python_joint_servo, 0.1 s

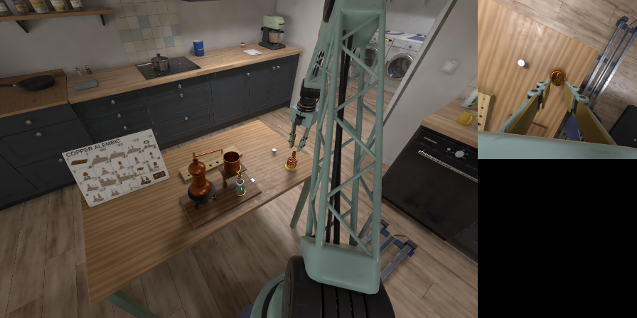R joints 46 51 94 1 36 -152, 619 -596 172, 0 1 -100, -96 -26 0, 38. Torso joints 223. Base. Camera 50 164 898, 61 -40 -68, -54 -84 0
arm.servo_j([0.794, 0.885, 1.638, 0.016, 0.628, -2.645])
arm.gripper.move(0.038)
torso.move(0.223)
base.move(0.000, 0.000, 0.000)

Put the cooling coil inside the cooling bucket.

arm.servo_j([0.791, 0.885, 1.644, -0.006, 0.613, -2.618])
